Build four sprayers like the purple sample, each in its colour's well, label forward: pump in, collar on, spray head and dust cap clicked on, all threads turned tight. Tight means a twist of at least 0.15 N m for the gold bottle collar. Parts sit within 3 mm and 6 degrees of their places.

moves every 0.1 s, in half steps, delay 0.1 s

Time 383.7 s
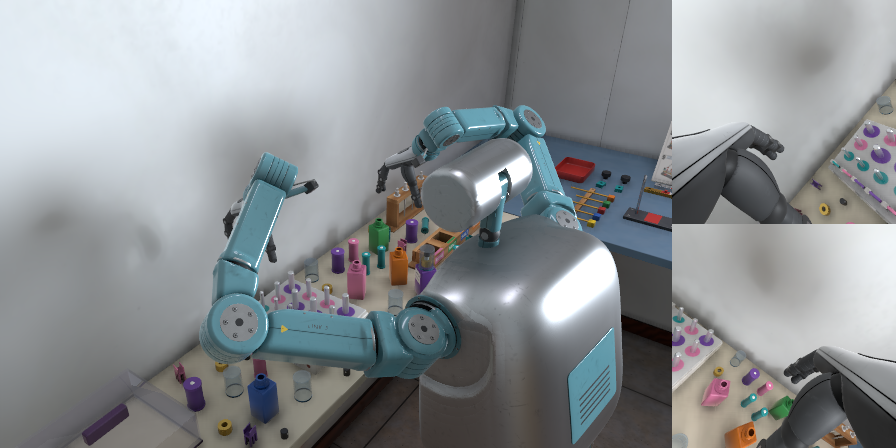C530 R533670577500600500429500570096t515488623i521606624m504606625e608640602 L455663512500600500571500430096t515512623i521394624m504394625e458650432

hold
R493510500500490500500t500506501i500494501m500494500
R484526501500474500500t500511501i500489501m500488500
R475540502500456500500t500511501i500488501m500488500
R472544502500442500500t500512500i500488500m500488500
R472542502500436500500t500502500i500499500m500499500
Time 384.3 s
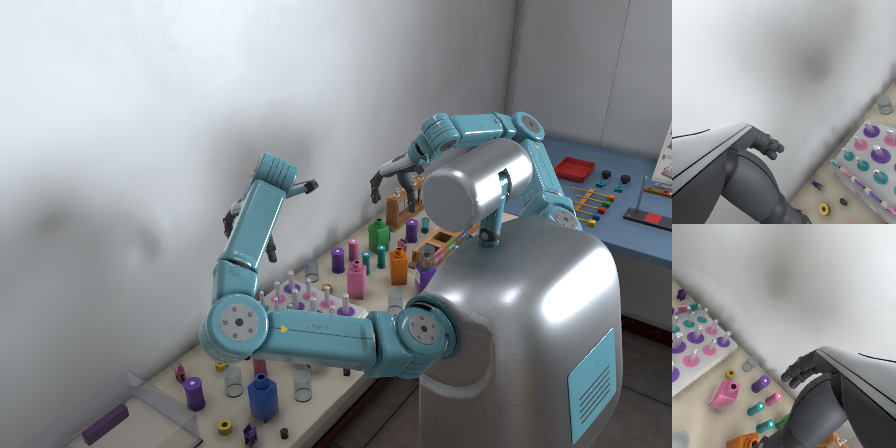C530 R529676577500600500414500552080t515499624i521594626m504595625e609645604 L455663512500600500571500430096t515512623i521394624m504394625e458650432

R474540500498434501500t500514501i500492501m500496500
R475538502498434501500t500503500i500498500m500497500e508544512
R477536501501434502500t500504500m500495500e501540509
R477534501501434502500i500499499m500496500e493536507
R478534500500434500500t500511500i500494500m500496500
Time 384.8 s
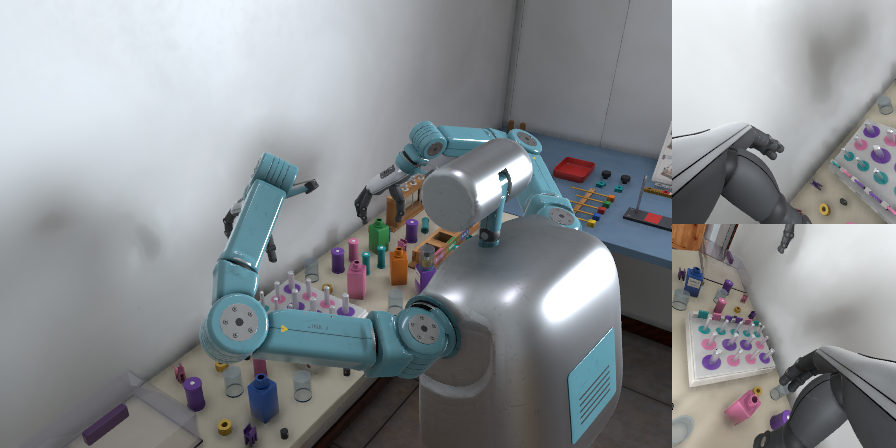C530 R523686577500600500400500494066t515507625i521588626m504588625e610657608 L455663512500600500571500430096t515512623i521394624m504394625e458650432

R479534502500434500500t501527496i499484499m500491499
R478534500500434500500t500504500i500496500m500497500
R477534501500434500500t500490500i500505500m500502500
R477534501501434502500
R477538501501434502500
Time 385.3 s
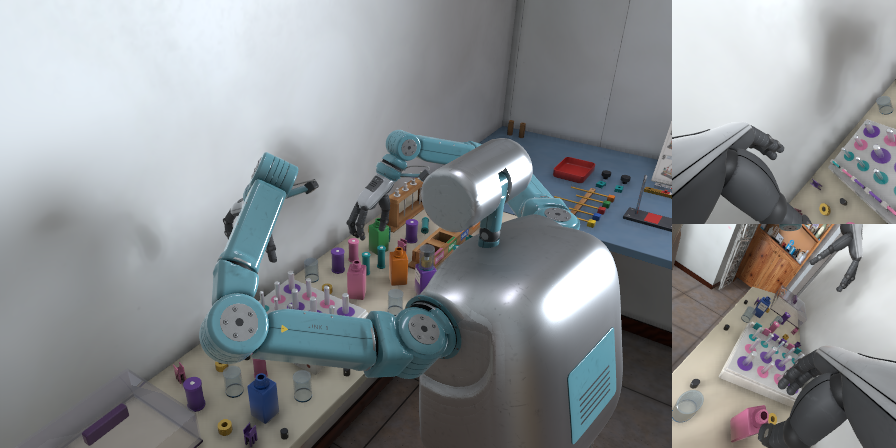C530 R517695577500600499421500438055t515514625i521583626m504584625e602667609 L455663512500600500571500430096t515512623i521394624m504394625e458650432

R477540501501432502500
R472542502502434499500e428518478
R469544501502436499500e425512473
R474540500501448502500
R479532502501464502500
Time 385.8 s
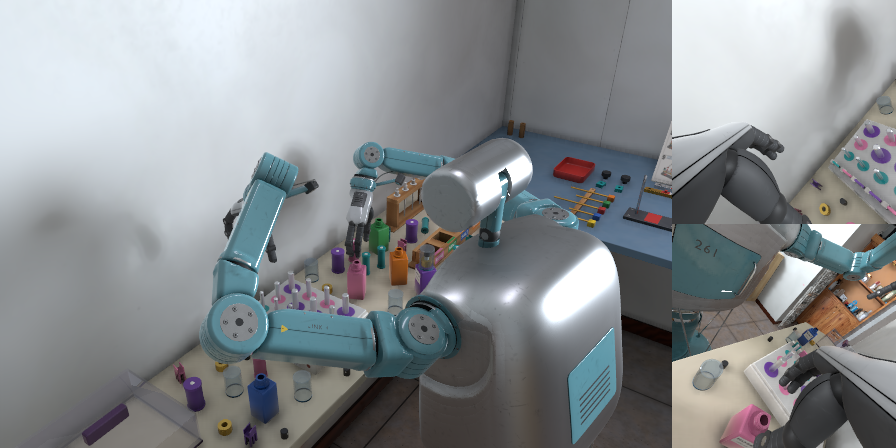C530 R510706577500600499469500405063t515508625i521586626m504586625e584673604 L455663512500600500571500430096t515512623i521394624m504394625e458650432

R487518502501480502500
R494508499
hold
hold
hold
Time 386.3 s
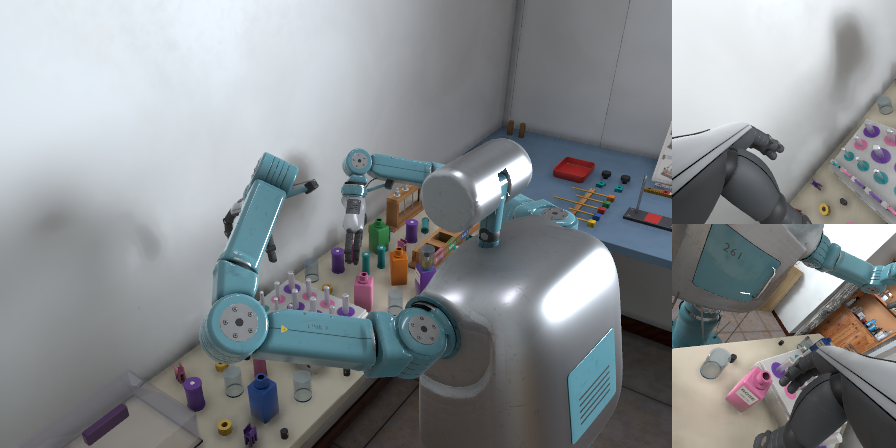C530 R508709577500600500481500402063t515508625i521586626m504586625e577675601 L455663512500600500571500430096t515512623i521394624m504394625e458650432

R508500473502496499500t500501500i500501500
R516500448502492499500t500510500i500495500m500497500
R519500442500492500500t500502500i500499500m500498500
R516500451500494500500t500507500i500496500m500497500
R509500470t500498500i500499500
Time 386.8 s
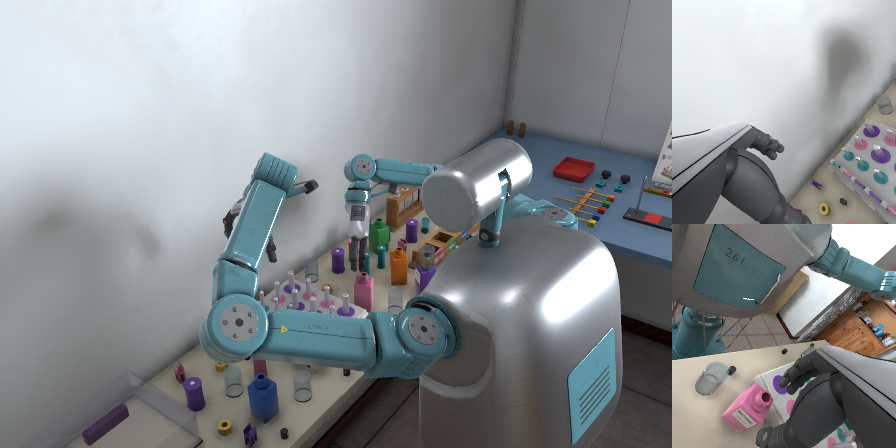C530 R511709568500600501486501401056t515513625i521584626m504584625e578676601 L455663512500600500571500430096t515512623i521394624m504394625e458650432

Ri500499500
R499500498497500499500
R500500500
R500504500
R502518496500504500500e507502503
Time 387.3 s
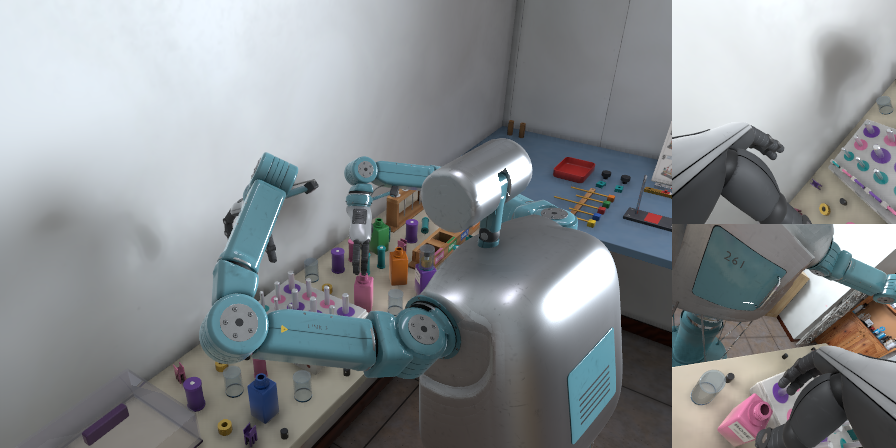C530 R511709565500600500487500401056t515511625i521582626m504583625e578677601 L455663512500600500571500430096t515512623i521394624m504394625e458650432

R503536493500506500500
R503548493
R502552496500502500500
R500546500
R502536499
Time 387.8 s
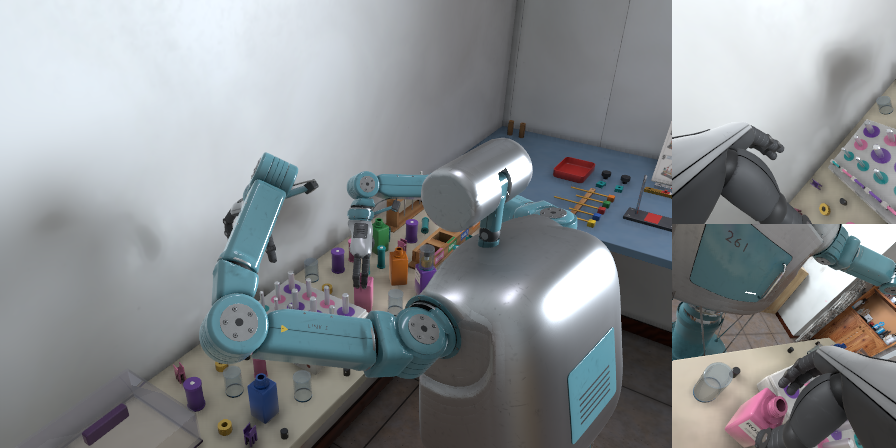C530 R512720564500600500484500401056t515511625i521582626m504583625e580681602 L455663512500600500571500430096t515512623i521394624m504394625e458650432

R500520500
hold
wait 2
Rt500504500i500495500m500495500
hold
Rt500504500i500495500m500495500
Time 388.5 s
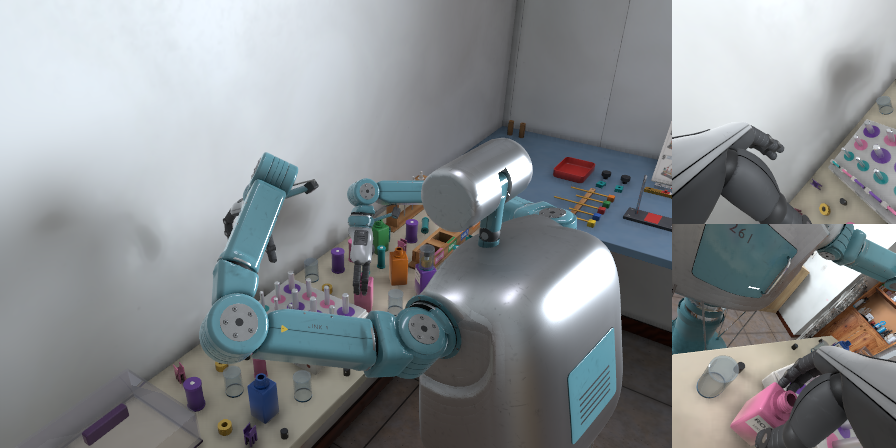C530 R512723564500600500484500401055t515512625i521582626m504582625e581684602 L455663512500600500571500430096t515512623i521394624m504394625e458650432

Rt500504500i500495500m500495500
Rt500504500i500494500m500495500
Rt500504500i500494500m500495500
Rt500504500i500494500m500495500
Rt500500499i500499500m500495500
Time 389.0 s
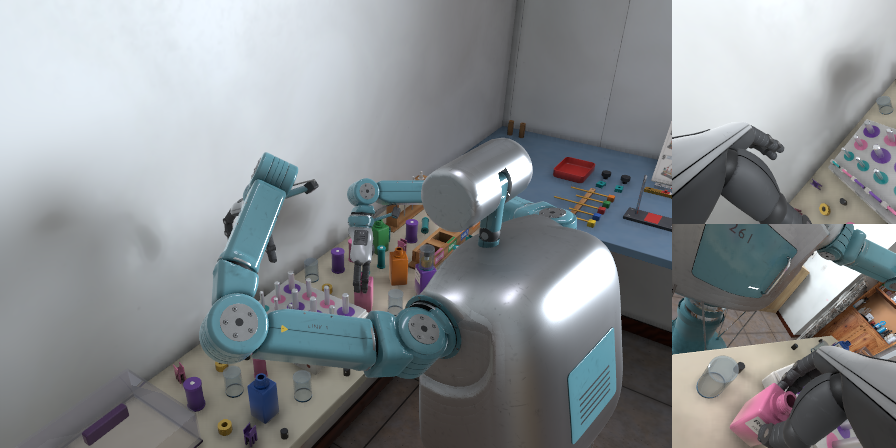C530 R512723564500600500484500401042t515517625i521574626m504574625e581684602 L455663512500600500571500430096t515512623i521394624m504394625e458650432

Rt500505499i500496499m500499500
Rt501514498i500492498m500498499
Rt501522496i500487497m500496498
Rm500495498
R500484500t502522496i499486497m500493498
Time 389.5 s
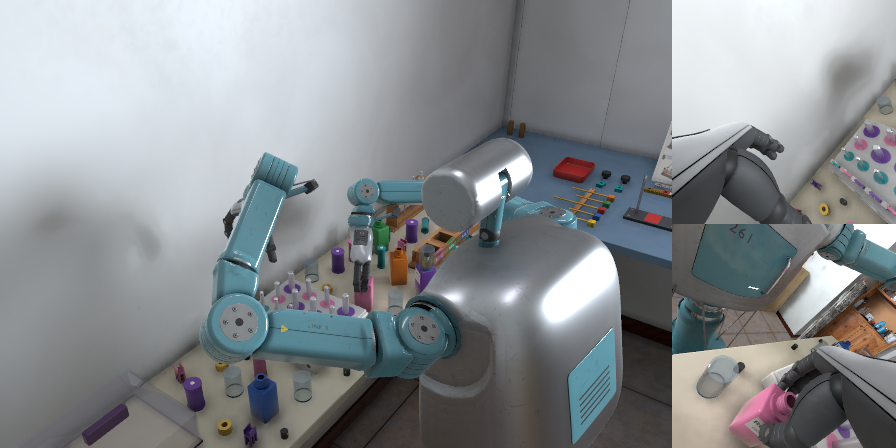C530 R512723564500600500484500401039t515518624i521572626m504573625e581684602 L455663512500600500571500430096t515512623i521394624m504394625e458650432

R500454500
R500424500e495456503
R501404502t502521495i500485496
R509398511500508500500
R521402524501522497500
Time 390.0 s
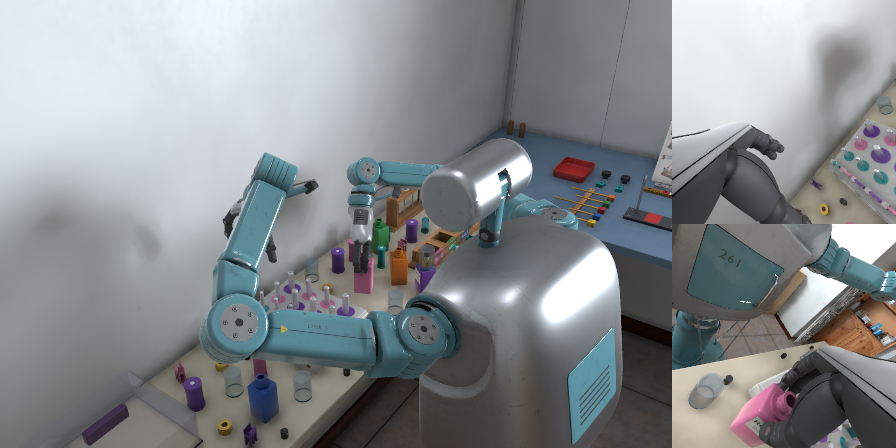C530 R512706564500600500483500401039t515519625i521572626m504573625e580676602 L455663512500600500571500430096t515512623i521394624m504394625e458650432

R537422541502538496500
R544450552502552496500e580470526
R546476556501560494500e591480526
R545494554500562493500e590490520
R543502551500562493500e584496514
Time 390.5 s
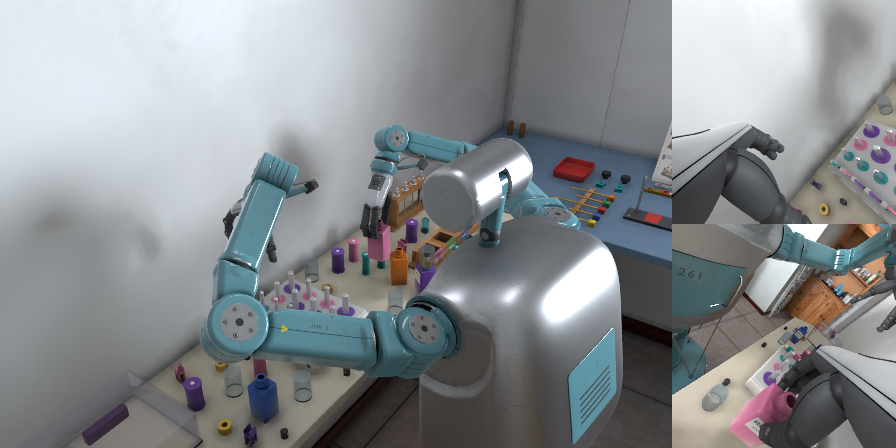C530 R523692576504600501444503417039t515518624i521572625m504572625e595667607 L455663512500600500571500430096t515512623i521394624m504394625e458650432

R542502549499562496500e582496508
R541502547499562496500e582496504
R540502546498562494500e574492499
R537504545498562494500
R538504547498562494500
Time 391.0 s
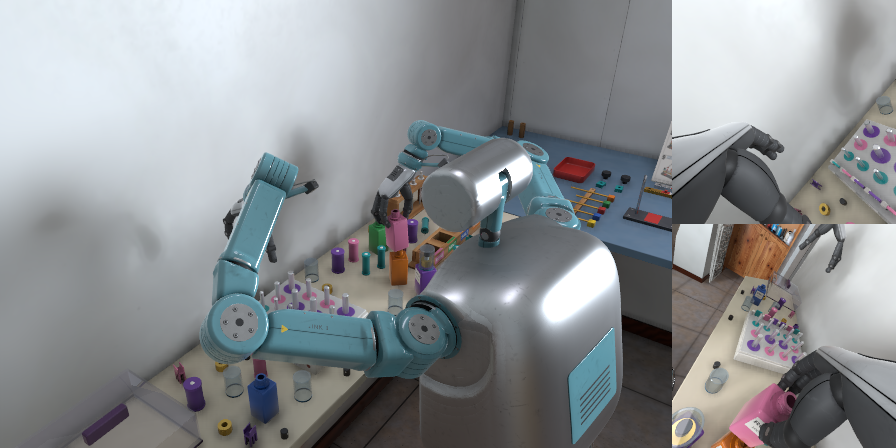C530 R534692589508600496408506461039t515518624i521572625m504572625e616665609 L455663512500600500571500430096t515512623i521394624m504394625e458650432

R539502548497562495500
R541502547497562495500
R542502549495562496500
R543504551495562496500
R549506556495562496500
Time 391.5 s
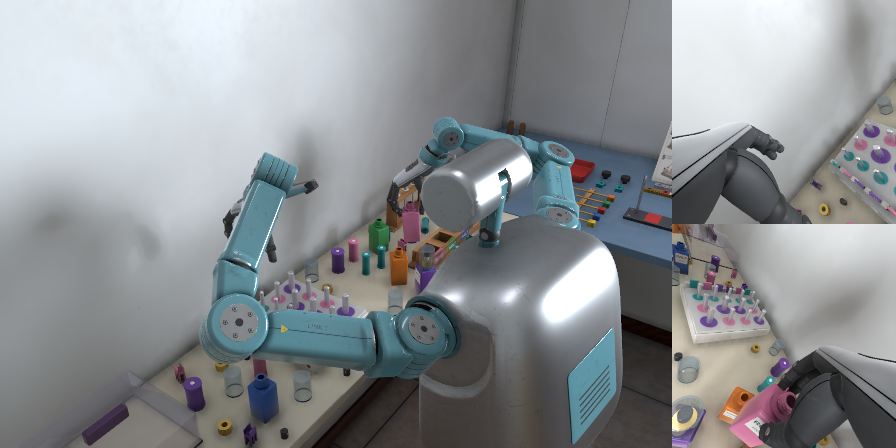C530 R544693602508599488402510516039t515518624i521572625m504572625e632665607 L455663512500600500571500430096t515512623i521394624m504394625e458650432

R555508562496562498500
R555524562496554498500
R550550558497538499500
R539568544499520498500
R521570524499508498500
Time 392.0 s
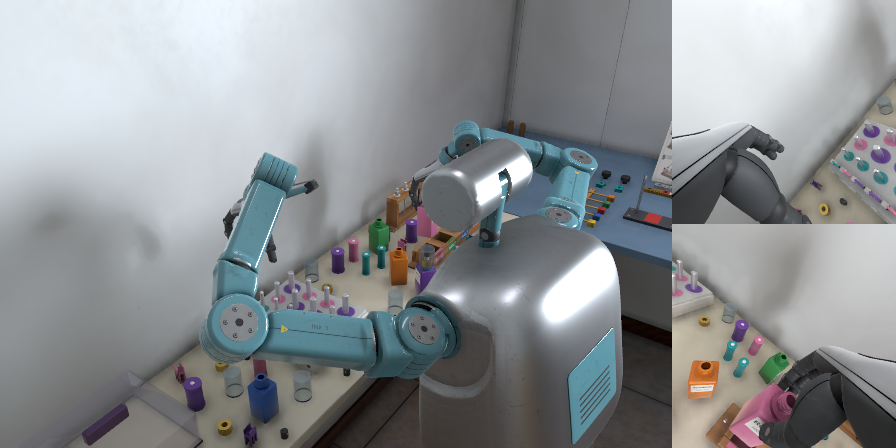C530 R558701617502598482419513558039t515518624i521572625m504572625e645668603 L455663512500600500571500430096t515512623i521394624m504394625e458650432

R507552507
hold
hold
R500500500
hold
R498502501
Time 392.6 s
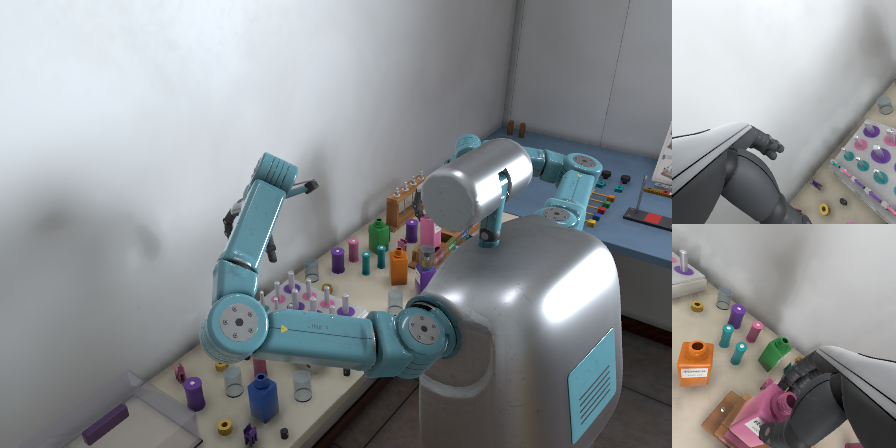C530 R559709619503598481420513559039t515518624i521572625m504572625e648671601 L455663512500600500571500430096t515512623i521394624m504394625e458650432

R498506501
R497510502503502501500
R499512503
R500510500500502500500
R499508503
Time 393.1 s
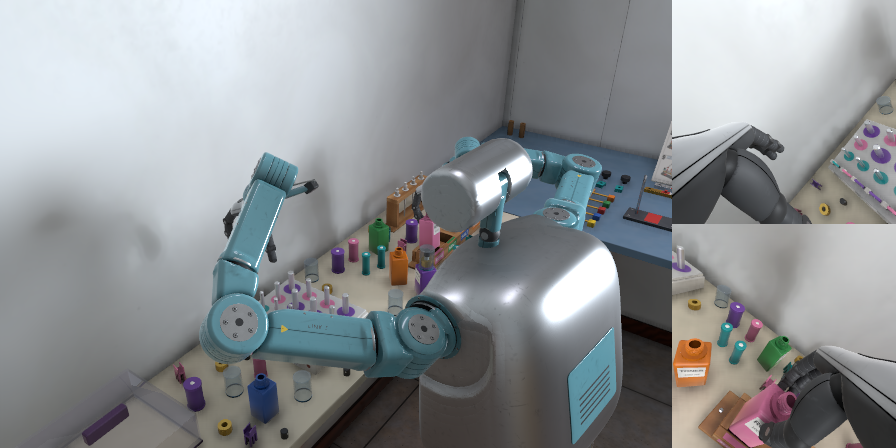C530 R559711619502598482421513560039t515518624i521572625m504572625e648671601 L455663512500600500571500430096t515512623i521394624m504394625e458650432

R499506506
R498504508
R498502508
R499502503503500501500
R501504497508500502500
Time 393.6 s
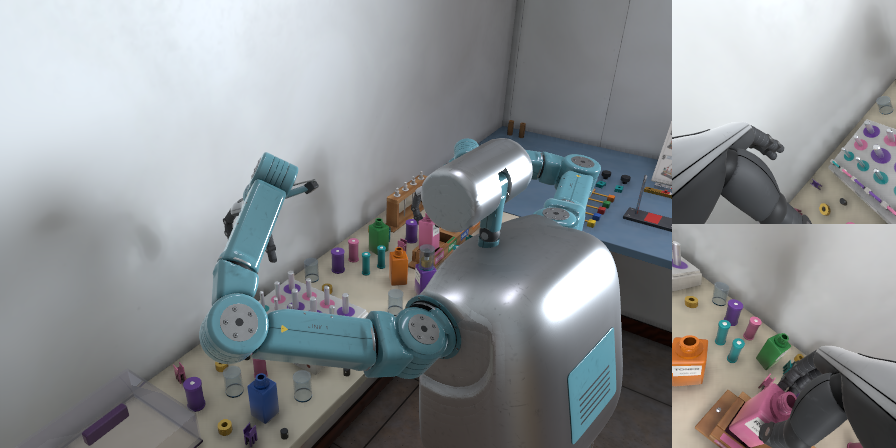C530 R559713621502598482421513560039t515518624i521571625m504572625e648672601 L455663512500600500571500430096t515512623i521394624m504394625e458650432

R502508492511500502500
R501508490511500502500
R502510492510500501500
R500510493508500502500
R500510493508500502500
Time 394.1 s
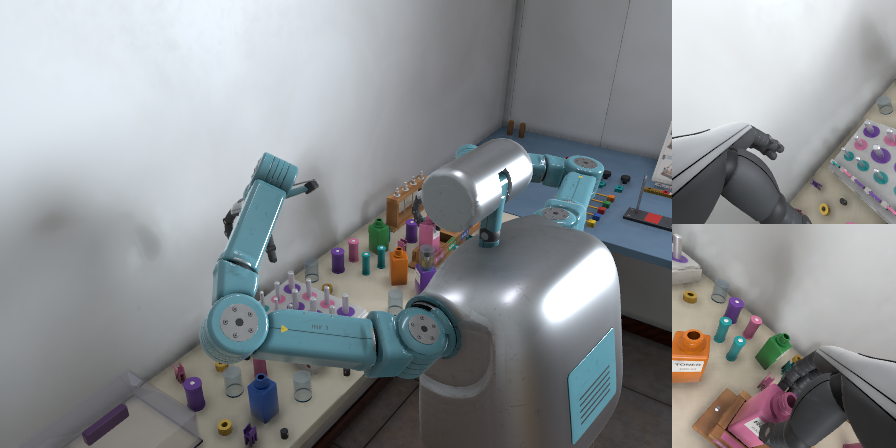C530 R559715619501599490421507561039t515518624i521571625m504572625e650672600 L455663512500600500571500430096t515512623i521394624m504394625e458650432

R502510492508500502500
R502510492507500500500
R501510494507500500500
R501510494506500501500
R500510493506500501500
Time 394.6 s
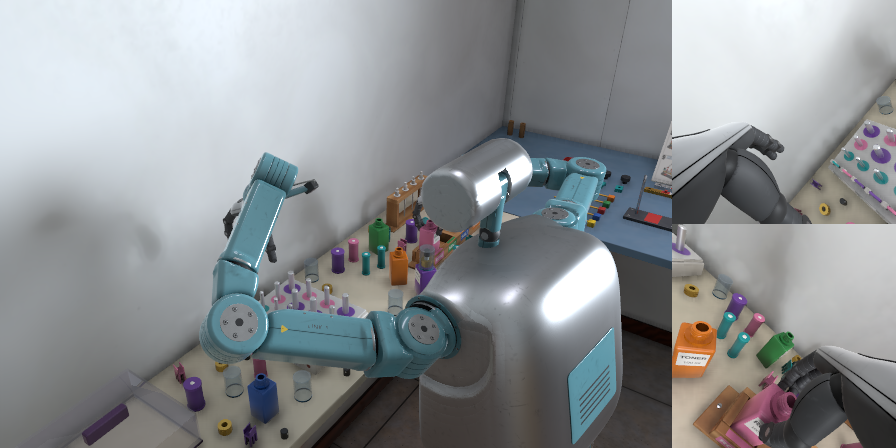C530 R559717618501600497421502561039t515518624i521571625m504572625e651673599 L455663512500600500571500430096t515512623i521394624m504394625e458650432

R501510494506500501500
R501512497
R500512500
R500510500t503521496i499486497
R500510500
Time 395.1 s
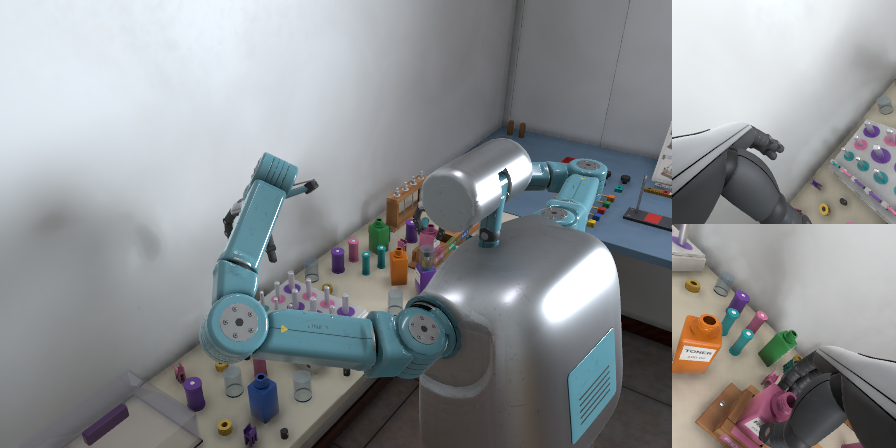C530 R559720617500600500421500561039t515518624i521571625m504572625e652673599 L455663512500600500571500430096t515512623i521394624m504394625e458650432

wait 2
R500504500t502516497i499489498m500495499
Rt501505499i500496499m500498499
R500502500500502500500t500499500i500501500m500501500
R500498500t500499500i500501500
R498468501t500499500i500502500m500502500
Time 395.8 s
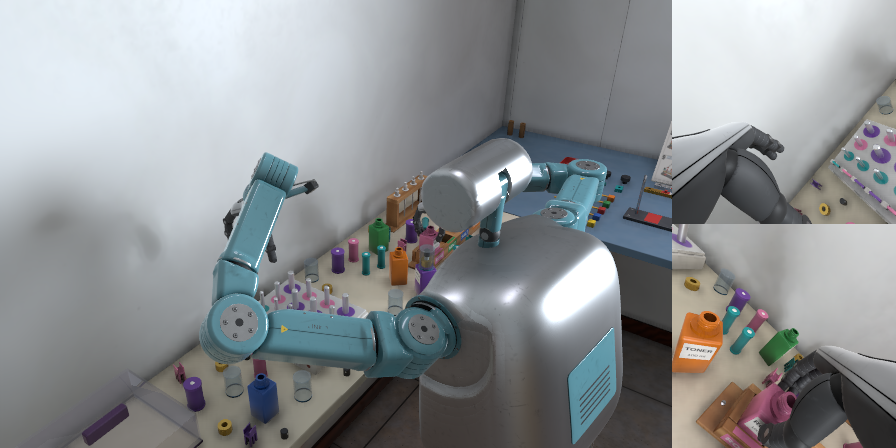C530 R559721617500600501421499562042t516516624i521573626m504573625e652674599 L455663512500600500571500430096t515512623i521394624m504394625e458650432

R493436504500494500500t500498500i500502500m500503500
R471434514500476500500t500495500i500507500m500506500e474480515
R448452523499456498500t500490500i500512500m500511500
R438474526500442500500t500492500m500510500
R443492526500436500500t500496500
